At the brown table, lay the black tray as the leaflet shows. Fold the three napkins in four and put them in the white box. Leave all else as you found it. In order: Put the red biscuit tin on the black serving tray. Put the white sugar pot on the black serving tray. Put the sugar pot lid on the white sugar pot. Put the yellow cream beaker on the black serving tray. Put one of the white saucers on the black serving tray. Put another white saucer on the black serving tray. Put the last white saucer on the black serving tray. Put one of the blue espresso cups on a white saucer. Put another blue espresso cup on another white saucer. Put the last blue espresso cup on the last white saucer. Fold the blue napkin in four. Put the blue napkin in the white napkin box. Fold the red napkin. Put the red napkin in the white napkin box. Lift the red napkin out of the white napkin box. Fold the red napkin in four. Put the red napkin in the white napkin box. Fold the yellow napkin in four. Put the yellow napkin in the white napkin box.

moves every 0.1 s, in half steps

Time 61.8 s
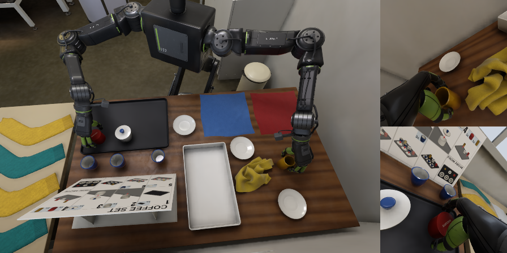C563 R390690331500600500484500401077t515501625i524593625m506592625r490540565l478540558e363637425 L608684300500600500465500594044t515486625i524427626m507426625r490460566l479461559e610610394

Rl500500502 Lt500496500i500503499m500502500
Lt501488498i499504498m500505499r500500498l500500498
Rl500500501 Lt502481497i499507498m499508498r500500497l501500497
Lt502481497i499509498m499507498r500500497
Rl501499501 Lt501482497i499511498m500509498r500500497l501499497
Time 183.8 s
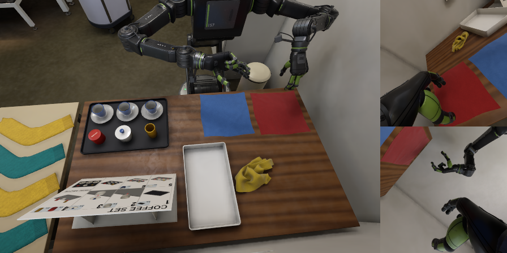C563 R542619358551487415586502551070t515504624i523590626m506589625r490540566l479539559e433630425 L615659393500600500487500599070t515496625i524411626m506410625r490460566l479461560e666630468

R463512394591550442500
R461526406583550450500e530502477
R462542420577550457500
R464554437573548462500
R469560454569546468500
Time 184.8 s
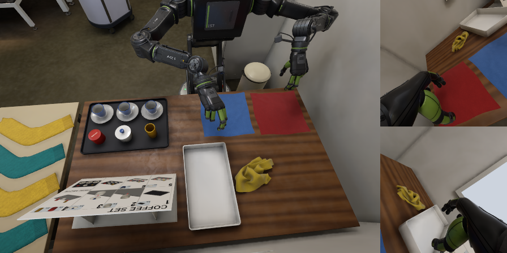C563 R524654332500590456548461421070t515504624i523590626m506589625r490540566l479539559e448629415 L615659393500600500487500599070t515496625i524411626m506410625r490460566l479461560e666631468

R493548526546528492500
R495540530543524494500
R498534533536520494500
R499528530531516496500e513492495
R500520526527514498500
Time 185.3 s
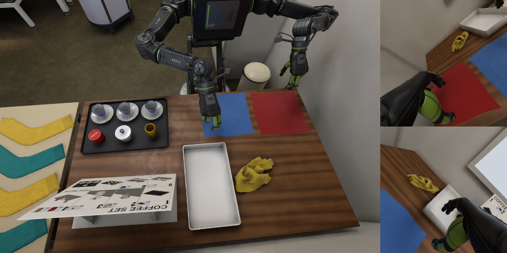C563 R523665341500600490529491405070t515504624i523590626m506589625r490540566l479539559e453629413 L615659393500600500487500599070t515496625i524411626m506410625r490460566l479461560e666630468

R498512522521510498500
R498510518514506499500
R500502511509504501500
R500500504503502501500
R498498501
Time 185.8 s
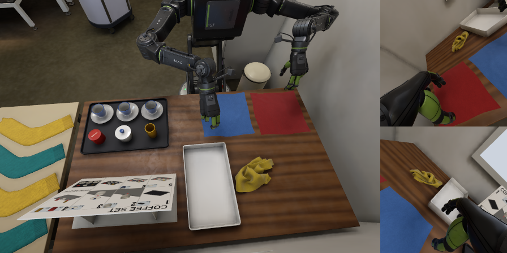C563 R523667344500600500524500403070t515504624i523590626m506589625r490540566l479539559e455628412 L615659393500600500487500599070t515496625i524411626m506410625r490460566l479461560e666630468

hold
hold
L495500498t500499500m500501500
L490502491t500496500i500502500m500502500r500500499l500500499
L482506481500502500500t500498500m500502500r500499500l501500500
L476510473500504500500t500496500i500502500m500503500r500500499l500500499
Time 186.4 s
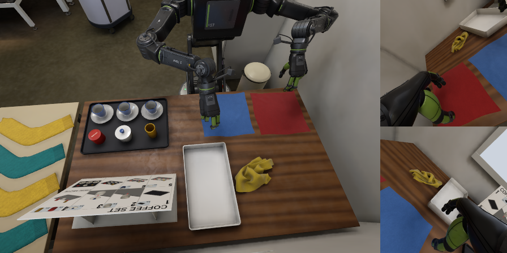C563 R523667344500600500524500403070t515504624i523590626m506589625r490540566l479539559e455628412 L613660390500600500487500599066t515493625i523412626m506412625r490460566l479461559e665631465

L468516463500504500500t500498500i500503500m500503500r500500501l500501500
Rt500501500i500499499m500499500 L463518455500504500500t500496500i500502500r500500499l500500499
R499500503 L456522449499506498500i500504500m500504500r500500501l500500501
R499502503t500503500i500497500m500497500 L453524446497508499500t500497500i500502500m500502500r499500500l501500500
R498508501t500507500 L451524442498508501500t500492500i500504500m500505500r500500498l500500499
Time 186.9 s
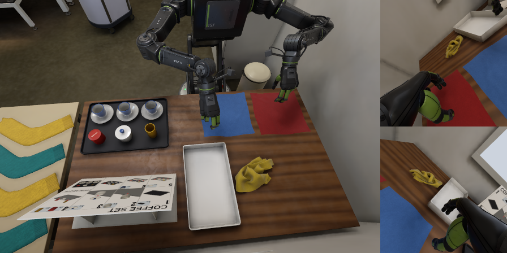C563 R523667344500600500524500403067t515506624i523588625m506588625r490540566l479539559e455629412 L602666377500600500493500600058t515489625i523416626m506416625r490460566l479461560e657635452

R497514499i500494500m500496500 L453524441500506500500t500496500i500505500m500505500r500500501l501500500
R497522499t500502500i500498500m500499500 L453524441499506498500t500497500m500505500r500500501l500500501
R497526499t500505500i500496500m500497500r500500499l500500499 L451524442497506499500t500497500i500505500m500505500r500500501l500500501
R497530499i500495500m500495500r499500500l500500501 L452524444498506501500t500496500i500505500m500505500e453506458
R499534498t500505500i500489500m500489500r500500501l500500501 L455524445498506501500i500505500m500505500
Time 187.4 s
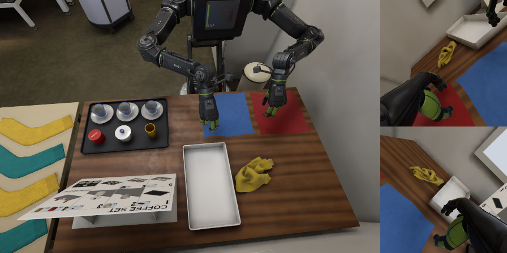C563 R523674343500600500524500403053t515514624i523581625m506583625r490540565l479539559e455632413 L589674360500600501499499600044t515482625i523424626m506424625r490460566l479461560e643638438

R499534498t500504500i500495500m500490500r500500501 L460524449498506501500t500496500i500505500m500504500
R499534498t500503500i500495500m500495500 L463526456498504501500t500496499i500502499
R499532498t500503500i500496500m500496500 L472526466497504499500t500496500i500503500m500502500
R500530500t500503500i500495500m500496500 L478528476t500496500m500502500r500500499l500500499
R498530501t500504500 L486530486498502501500t500499500r500499500l501500500
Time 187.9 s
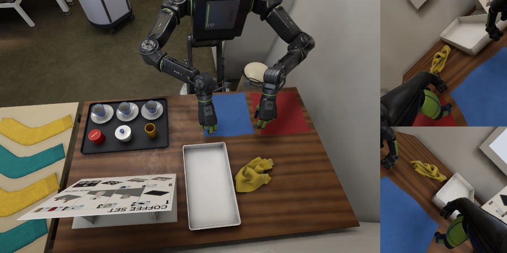C563 R523684342500600500524500403038t515519624i523572625m506572625r490540566l478539560e456637413 L580682348500600501503499600033t515477624i523429625m506429625r490460566l478461559e632641430

R498528501t500504500 L491532493t500495499i500502499m500503499r500500499
R501524502t499500500l500500499 L493530498t500501500i500501500m501500500r500500501
R501522502t500504500i500497500m500497500r500500499 L496526501
R501518502t500502500i501500500m500500501 L498522501i500499500m500499500
R501514502t500505499i500498499m500498499e504502499 L499518503
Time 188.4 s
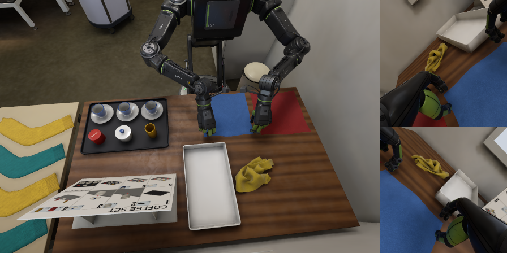C563 R522691342500600500524500403031t515523624i524569625m506569625r490540566l478539559e456641413 L579690347500600500504500600031t515476624i523430625m507430625r490460566l479461560e630645430

R501508502t499500500i500502500m500502500 L499510503
R499502503t500499500r500500501 L499504503
R499500503
hold
L501498502
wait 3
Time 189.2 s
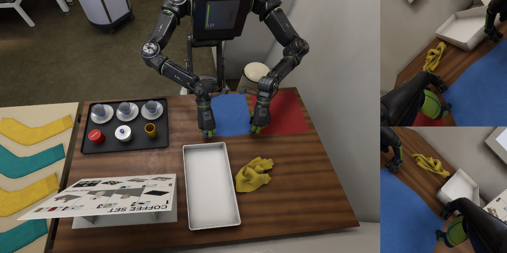C563 R522693342500600500524500403032t515523624i524571625m506571625r490540566l478539559e456641413 L579692347500600500504500600032t515477624i523430625m506430625r490460567l479461560e630646430

R501498502 L501498502
R503498503 L503498501
hold
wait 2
R499500503
L501500502
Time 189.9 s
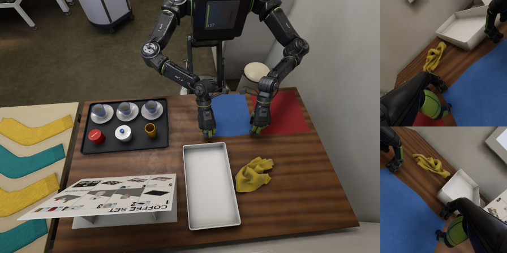C563 R523693342500600500524500403032t515523624i524571625m506571625r490540566l478539559e456641413 L579692347500600500504500600032t515477624i523430625m506430625r490460567l479461560e630646430

R499504503 L501502502
R501508502 L499506503
R501512502 L500508504
R501512502 L500508504
R499510503 L501508502
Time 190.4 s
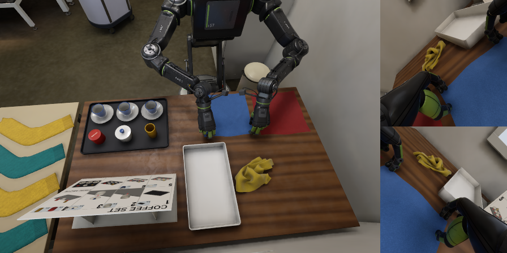C563 R523696343500600500524500403032t515523624i524571625m506571625r490540566l478539559e456642414 L579695347500600500504500600032t515477624i523430625m506430625r490460567l479461560e630647431

R499508503 L501506502
R499506503 L499502503
R499504503 L499500503
hold
Li500500501
Rt500503500i500499500m500498500r500500499
Rt500508499i500496499m500496499r500500497l501500498
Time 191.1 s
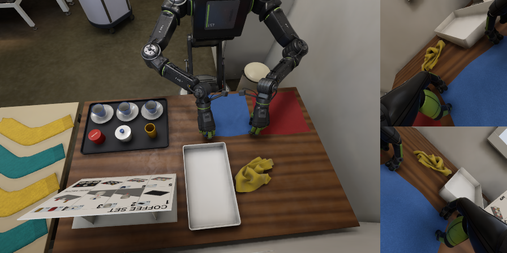C563 R523697343500600500524500403032t515523624i524570625m506570625r490540566l478539559e456643414 L579695347500600500504500600032t515477624i523430626m506430625r490460567l479461560e630648431

Rt501513497i499494499m500494498 L501502502t500499500i501501500
Rt501515497i499492499m500493498r500500497l501501497 Lm500501501
Rt501512497i499493499m500494498r500500497 Li500501500m500499501
R500500504m500496499r500500497l501500498 L500502504t501490498i499506499m500504499r500500498l500500499
Rt500500501m500498501r500500497l500500498 Lt502478494i498511497m500510496r500500497l500500497
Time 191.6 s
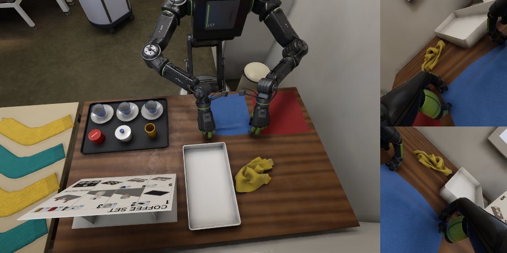C563 R523698343500600500524500403005t516541620i523561624m506561622r490540562l479540556e456643414 L579695347500600500504501600028t515474624i524432625m506431625r490460566l479461560e630648431

R498500505t499496502m500500501r500500497l500500498 L502502506t503468488i498517495m499515494r500500497
Rt499495502i501500501m500500501l500500498 Lt503471486i498517494m499515494r500500497l501500497
Rt499496501m500500501r500501498l500501498 L500496504t502484493i499510497m500509497r500500497
R500500504t500499501i500500501m500499501l500501499 Lt501495499i499507498m500503500r500500497l501499498
R500500506t500501500i500499500m500498500r500502499l500501499 L500496504t498521509i501493503m501491506r500500502l500500502
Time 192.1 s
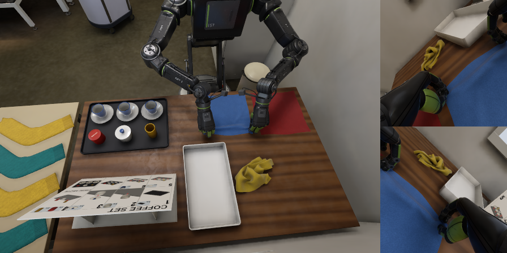C563 R522698343500600500524500403009t515536622i523560624m506561624r490540558l479540553e456643414 L579696348500600500504500600000t517449616i523443623m506446620r490460562l479461556e630648431

Rt500504499i500498499m500497499 Lt498518508m500492505r500500505l499500504
R498500505t501509497i500495499m500495498 Lt498517506i501496502m500494504r500501503l500500502
R498500505t501511497i499494499m500495498r499501499 L501500504t500502501m500499501r500500502l500500502
R500500504t502517493i499491498m499492497 L500500504t500501500i501501500m500502500
Rt503520490i498489496m499490495 L500502504t500499500m500501500
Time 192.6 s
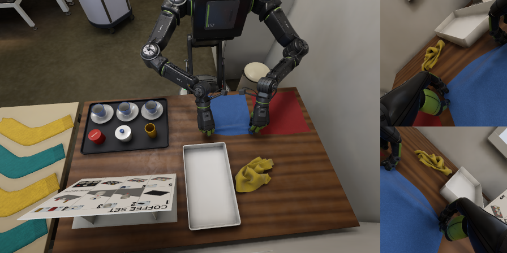C563 R522698344500600500524500403000t516544621i523556624m506555623r490542557l478541552e455643414 L579695349500600500504500600012t515465624i524439625m506439625r490460566l479461559e631648431

R500500504i498489495l500501499 L500502504t501491497i499505498m500504498r500499499l500500499
Rt503522489i498487495m500489495r500501499 Lt502479492i498510497m500509496r500500497l500500498e502494499
R498500505t504522489m500488495 L500500504t504468484i497515494m499515492l501500497
Rt504525487i497485494m499487494 L500498504t504471483i498515493m499514492r500500497
R500500504t504528484i496483493m499485492 L500498504t504475485m499511494r500500497l501499498
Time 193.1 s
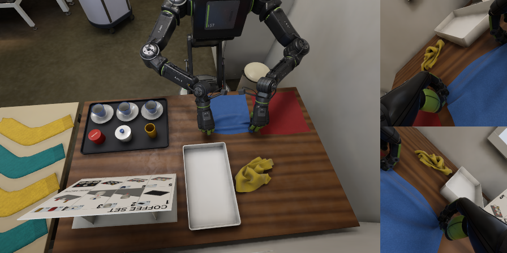C563 R522698345500600500524500403000t515546621i523555624m505554623r490543556l478542551e455643414 L579696349500600500504500600000t516449618i524445623m505448621r491460563l479461556e631648431

Rt505529483i497483492m500484491 L500498504t499511506i500499502m501497504r500500503l500500503
Ri499482492m503486492 Lt499513507i499499502
Lt499511507i499500502m502496505
Rt505529482m501484491 Lt499507505i499504501m501499503
R501500502 Lt499506504i499505500m501501502
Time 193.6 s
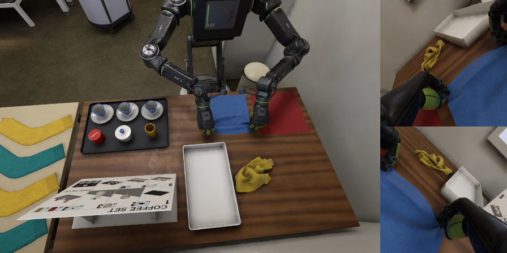C563 R522698345500600500524500403000t516546621i525553624m504553623r490543556l478542551e455643415 L579695350500600500504500600000t517449622i525445626m506450624r491460566l479461559e632647432

Rt505530482 Lt498504503i499507499m500502502
Lt499503501i498506498m500499500
Lt500490495i496512495m499505496r500499499l500500499
R501500504i494484493 Lt502473486i493521491m499514492r500500497l500500497
L501500504t505463478i491525488m498518489
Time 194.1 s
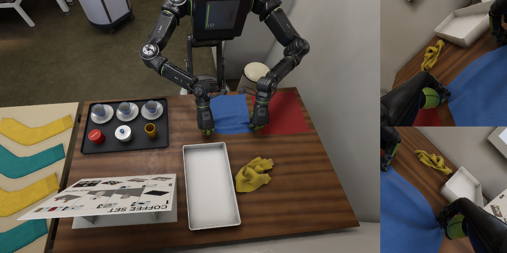C563 R522698345500600500524500403000t516546621i525553624m504553623r490543556l478542551e455643415 L579696349500600500504500600000t516450623i525448626m505453624r491460565l479461559e632647432

Rm500484491 L501500504r499500497l501500497
Rt505531482i492486493m500483491 Lt505465478m498517489r500500497l501499498
Lm498511493r500500497l501499498
Rt504531481i491485493m498482490 Lr500500497l500500498
Rt504531481 Lr500500497l500500498
